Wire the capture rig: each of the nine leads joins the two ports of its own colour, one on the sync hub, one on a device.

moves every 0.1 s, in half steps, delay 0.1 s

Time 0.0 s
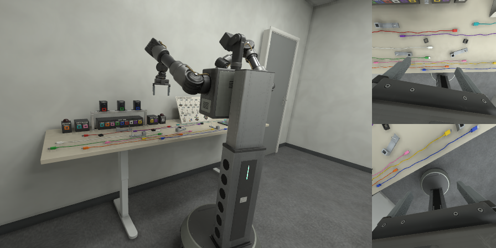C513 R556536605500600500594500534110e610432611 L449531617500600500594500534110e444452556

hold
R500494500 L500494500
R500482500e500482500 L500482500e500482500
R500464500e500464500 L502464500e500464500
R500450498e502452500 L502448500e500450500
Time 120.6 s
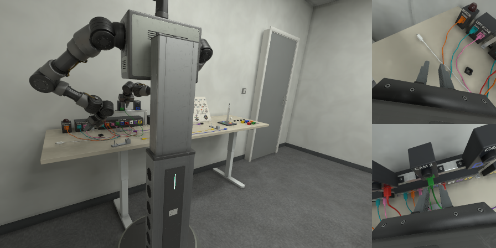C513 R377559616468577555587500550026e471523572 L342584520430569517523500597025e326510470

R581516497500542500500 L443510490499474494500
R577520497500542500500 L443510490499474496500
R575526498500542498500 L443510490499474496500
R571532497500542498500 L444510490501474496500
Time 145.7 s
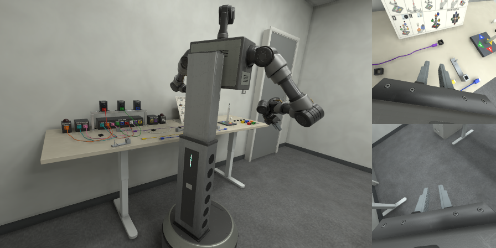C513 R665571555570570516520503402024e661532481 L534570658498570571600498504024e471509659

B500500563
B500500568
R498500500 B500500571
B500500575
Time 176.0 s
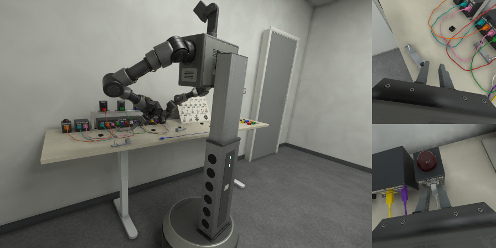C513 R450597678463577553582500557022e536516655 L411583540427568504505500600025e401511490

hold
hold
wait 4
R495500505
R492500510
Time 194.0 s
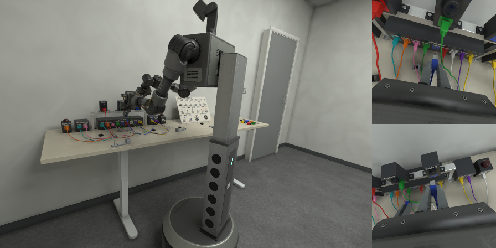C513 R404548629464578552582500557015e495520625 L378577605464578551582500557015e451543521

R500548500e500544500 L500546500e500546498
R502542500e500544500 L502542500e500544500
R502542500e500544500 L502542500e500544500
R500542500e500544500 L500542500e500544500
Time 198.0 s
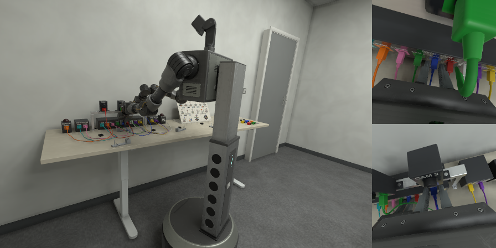C513 R396565641464578551582501557029e491531628 L368597621464577552583500557029e439546534

R502500500
hold
R507490494 L505488493
R516472480 L517468476
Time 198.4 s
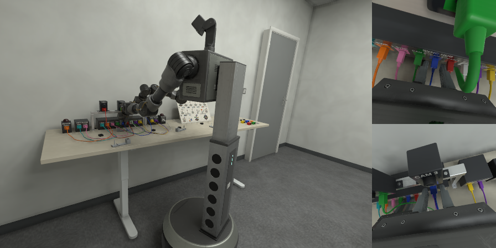C513 R397564641465579551583501556029e491531627 L368596620464577553583499556029e440547533

R538466469498500500519 L532458450
R568476463498500502500 L548458422498500500500
R590494464497500505538 L558468408498498500500
R601508468497498507500 L562474400
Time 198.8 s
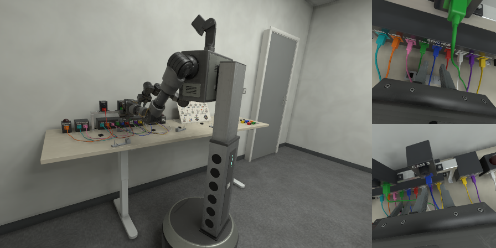C513 R409560634463579549582503557046e499541626 L377588606464577552582500557029e450559523

R603516473497498507532e580578491 L562480400498498498500
R604520471497498507500e583572488 L561482396498496498500
R581514476497498505500 L548486420
R543508489 L525494456e526510490
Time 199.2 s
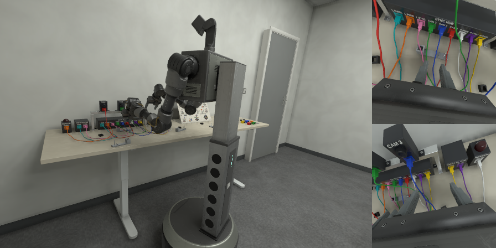C513 R428562629458578547581508558078e515555625 L389584587463578551581500559029e466568517

R512504497 Le482500485
Le460496478
L497504503500500498500e458494478
Le456492477
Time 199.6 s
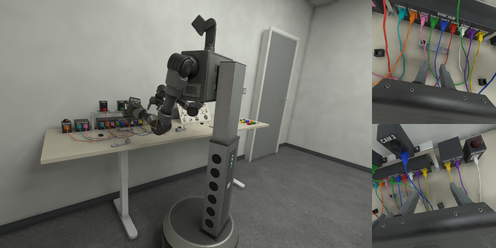C513 R429563628458578547581508558078e516556624 L389584586463578550581500559029e461568513

Le453492473
Le448490470
Le446486467
Le441482464
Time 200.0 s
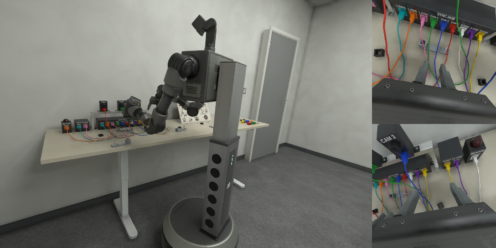C513 R430563628458578547581508558078e516556624 L389584586463578550581500559029e451566506

Le438476460
Le436472459
Le434466459
Le432462460
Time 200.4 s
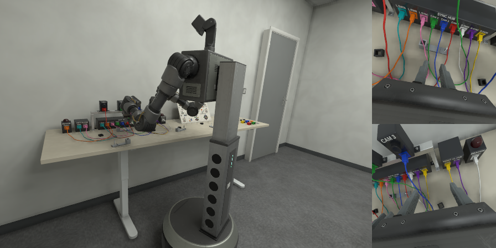C513 R430563628458578547581508558078e516556624 L389584586463578550581500559029e438560497

Le433458464
Le434454467
Le436448471
Le437444475
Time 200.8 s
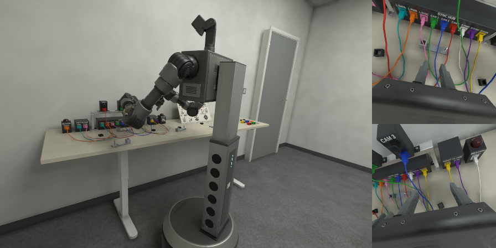C513 R429563628458578547581508558078e516556624 L389584586463578550581500559029e425551490

R521504493500500502503 L511500475500500498503e455458465
R560514483499500504500 L528500432497496497500e483482440
R591520474497498507500 L541502399497494497507e505500421
R604520469495498507500 L543506386495492497500e511502412
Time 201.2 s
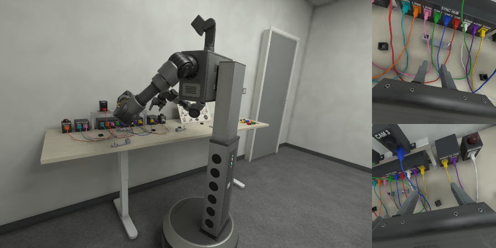C513 R439565626456577546580511559081e525561624 L394584575463579548579500561037e420546479

R604520471495498507500 L538516383495490497505
R598522472495498505500 L530522385495488495500
R587522475497498505500 L528526383493490495500
R571518480 L527520381495490495500
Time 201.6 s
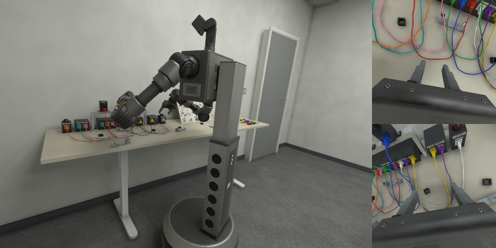C513 R459569620452576543579516560081e544568624 L401588551462582543575500567042e424545460

R546510488498500502500 L526514394495492497500
R521504493 L520508416497494497500
L513506446498498498503
L505504474
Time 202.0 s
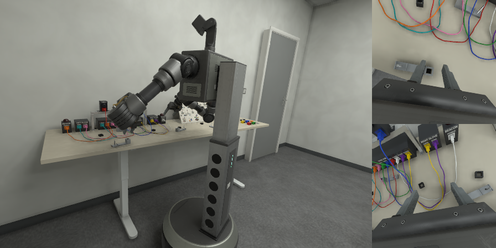C513 R465571618451576542578518560081e550568625 L405590533462584539572500570042e428540443

hold
L500500500
hold
hold
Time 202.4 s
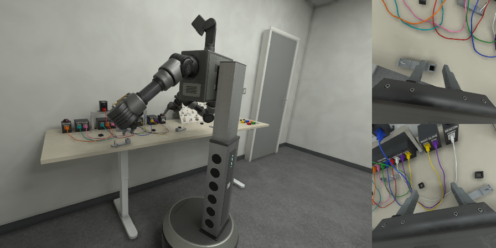C513 R465571618451576542578518560081e550568625 L405590533462584539572500570045e429540442

hold
R500500500
hold
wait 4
R502498500 L502498502
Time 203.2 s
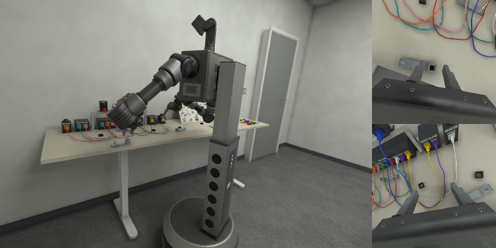C513 R465571618451576542578518560081e550568625 L405590533462584539572500570045e429540442

hold
hold
hold
L498518500
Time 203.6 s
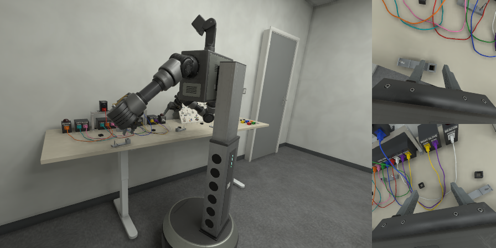C513 R465571618451576542578518560081e550568625 L405590533462584539572500570045e429540442

L498538502
L500554502
R500500500 L498554500
L498542498
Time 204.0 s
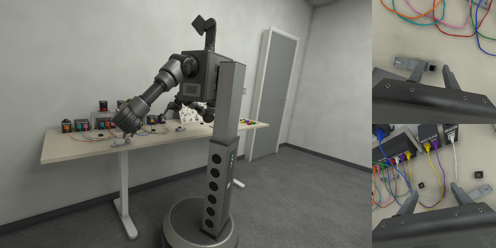C513 R465571618451576542578518560081e550568625 L405599533462584539572500570045e436545440

L500524498
L500510500
hold
hold
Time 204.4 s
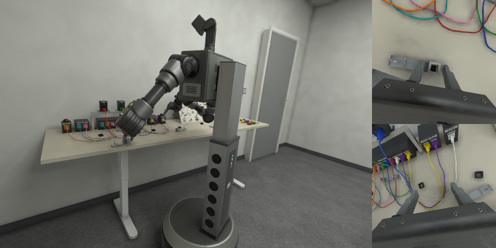C513 R465571618451576542578518560081e550568625 L405603533462584539572500570045e439547439

L500498500500498500460
L500498500500498500460
L500500502500500500460
L500500502500500500460
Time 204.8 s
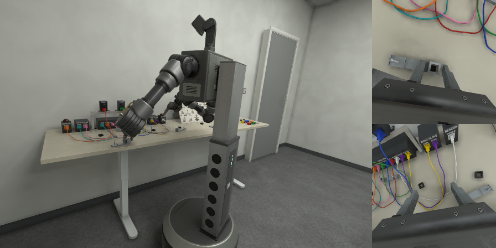C513 R465571618451576542578518560081e550568625 L405603533462584539571500570028e439547439

L500500500500500500472
hold
L500496500
L502478502
L500462500
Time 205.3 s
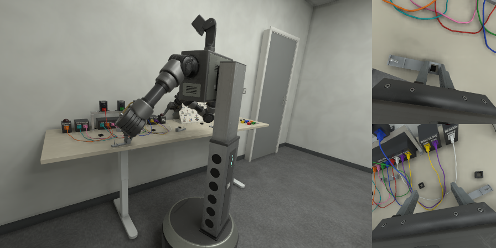C513 R465571618451576542578518560081e550568625 L405602533462584539571500570025e438547440

L500468500
hold
L500498500
hold
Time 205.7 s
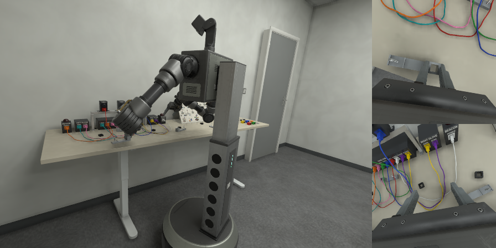C513 R465571618451576542578518560081e550568625 L405597533462584539571500570025e435545441

hold
L513498524500504500500
L525500550500508500500
L537500576500512500500
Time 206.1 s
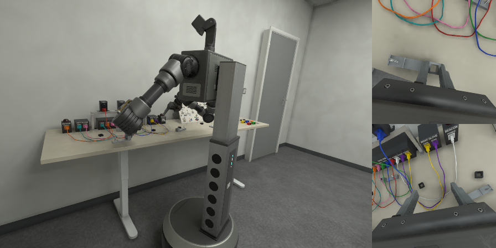C513 R465571618451576542578518560081e550568625 L407597538463584540573500568025e434547445

L542500587500514500500
L547500594500514500500
L547500594500514500500
L547500594500514500500
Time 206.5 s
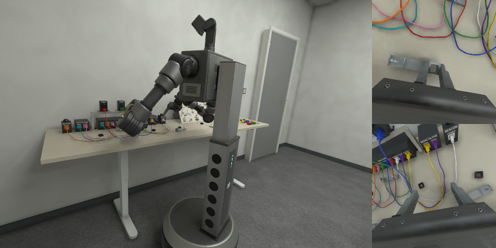C513 R465571618451576542578518560081e550568625 L416597556467584543579500561025e434555462

L545500593500514500500
L542506589500514500500
L536514578500512500500
L523522550500508500500
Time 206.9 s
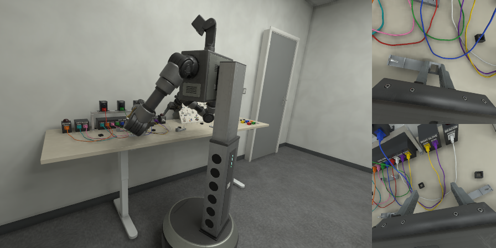C513 R465571618451576542578518560081e550568625 L424599574471584546585500553025e435559479

L507526521500502500519
L498518502
hold
hold
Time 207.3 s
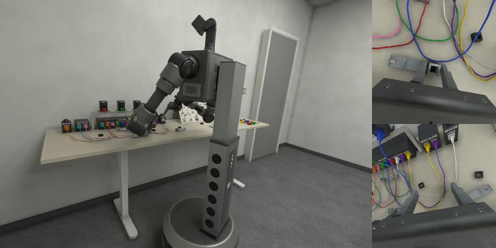C513 R465571618451576542578518560081e550568625 L425602577472584546585500552044e436560479

hold
hold
hold
L500474500e496498517
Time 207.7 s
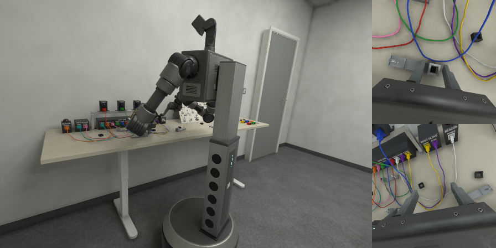C513 R465571618451576542578518560081e550568625 L425602577472584546585500552044e436560479

L500448498e491496541
L492436492502496502500e469482548
L482442483502492502500e426446535
L476446476502488502500e378394523
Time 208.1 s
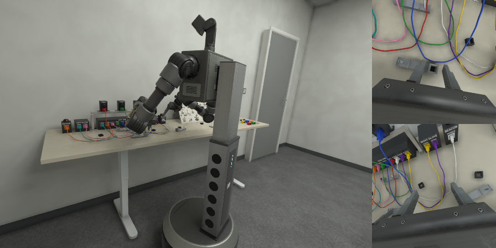C513 R465571618451576542578518560081e550569625 L424592575470583547584500554044e429555486

L465444461503482503518e356350517
L447440438503474503500e361318512
L444442432503470503536e388328512
L452450439503474503500e425352514
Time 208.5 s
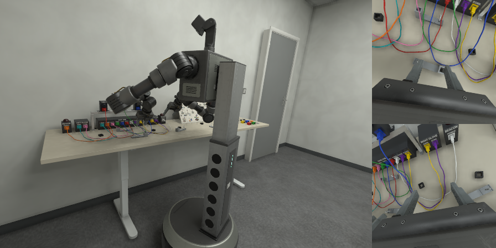C513 R465571618451576542578518560081e550568625 L416580565460580544575500567067e403524488

L471470459502482502500e460404513
L483486479e483450506
Le497484503
hold
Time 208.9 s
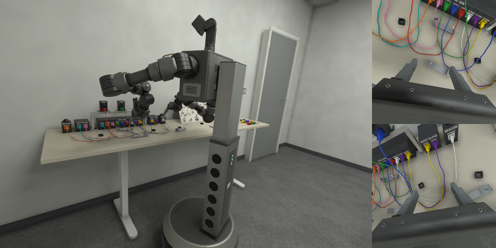C513 R465571618451576542578518560081e550568625 L412576560456580542569500572080e398511489

L500498500
L500498500
hold
hold
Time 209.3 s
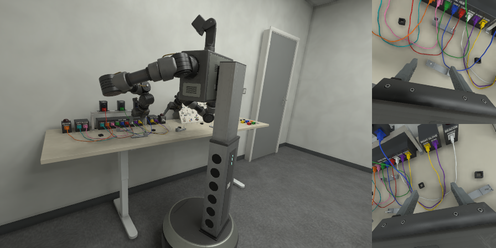C513 R465571618451576542578518560081e550568625 L412576560456580542569500572080e398511489

hold
hold
hold
hold
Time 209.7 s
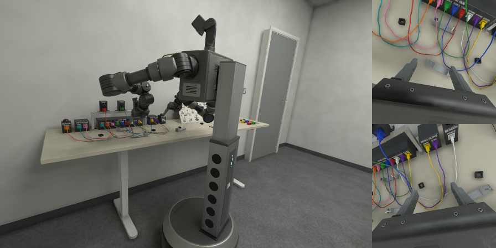C513 R465571618451576542578518560081e550568625 L412576560456580542569500572080e398511489

hold
hold
hold
hold
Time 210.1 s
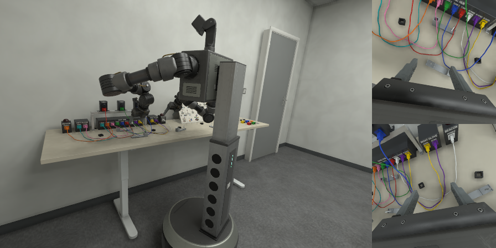C513 R465571618451576542578518560081e550568625 L412576560456580542569500572080e398511489

done
